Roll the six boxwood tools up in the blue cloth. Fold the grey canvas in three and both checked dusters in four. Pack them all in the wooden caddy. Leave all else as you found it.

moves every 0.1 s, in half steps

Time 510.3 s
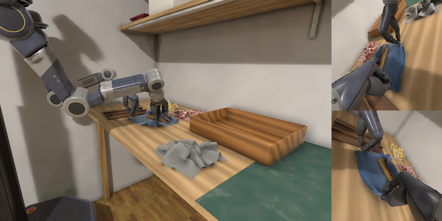C515 R492570455500600502511498599000t515537626i520549625m508550627r487547622l472549609e421539414 L456570486501600500400501507000t513458623i522451625m503449626r487449621l473447610e359549486

Lm500501499
Li500499500
hold
hold
Lm501501499
hold
Lm501502499
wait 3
Lt501497499
hold
Li501498501
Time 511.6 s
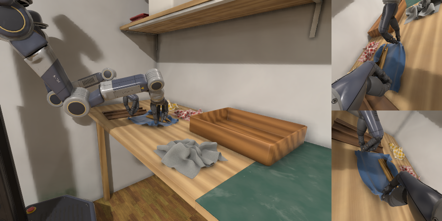C515 R492570455500600502511498599000t515537626i520549625m508550627r487547622l472549609e421539414 L456570486501600500400501507000t513458623i522451625m504450625r487449621l473447610e359549486

hold
hold
hold
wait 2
Li499500499
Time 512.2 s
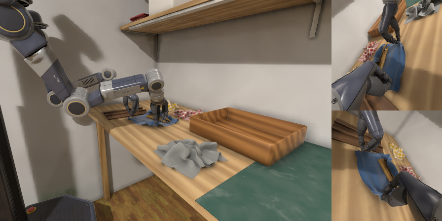C515 R492570455500600502511498599000t515537626i520549625m508550627r487547622l472549609e421539414 L456570486501600500400501507000t513457623i523449626m504450625r487449621l473447610e359549486

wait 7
Lt500497499
hold
hold
Li501498500
hold
hold
L499500497501498498500t500498499
L500500496501496498500t500503500i501493501m500497500r500496501l499495500
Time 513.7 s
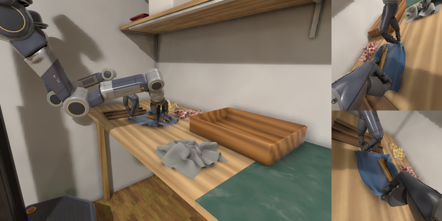C515 R492570455500600502511498599000t515537626i520549625m508550627r487547622l472549609e421539414 L456570486501600500400501506000t512458623i522451625m504450625r487449621l473447610e358549486

L501500494498496499500t500514501i501485503m499486502r500488501l497488500
L503498493498494499500t500521501i501476502m499482501r500485501l499481500
L503500495501494498500t501519500i501479501m500487499r501483500
L503500495501494498500t501511500i499486499m501490499l502491500
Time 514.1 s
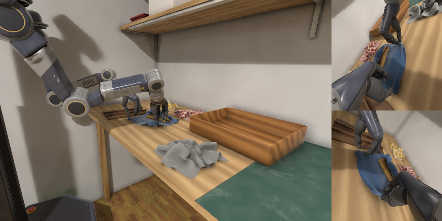C515 R492570455500600502511498599000t515537626i520549625m508550627r487547622l472549609e421539414 L457570484502600500400502502028t513476624i523432628m503434626r487434622l471430610e358549485

L500500496t501504500i499494498r500494499l501495499
L500502496500498500500i499499498
L499506497t501499501i499500499
L498510499
